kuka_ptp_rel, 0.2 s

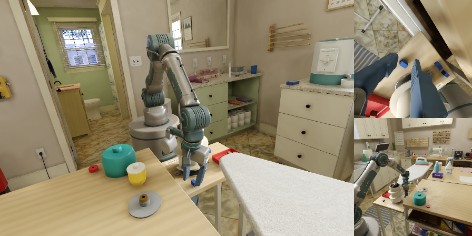R joints 23 43 89 -6 58 -124, 547 -239 47, -19 -2 -98, -95 -25 19, 36. Torso joints 70. Camera 947 -611 481, -71 62 -34, 68 73 -9

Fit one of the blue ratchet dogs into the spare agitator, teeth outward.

PTP_REL {A1 -0.48, A2 1.11, A3 -0.56, A4 -0.99, A5 -0.02, A6 -0.46}
GRIP(32.8)
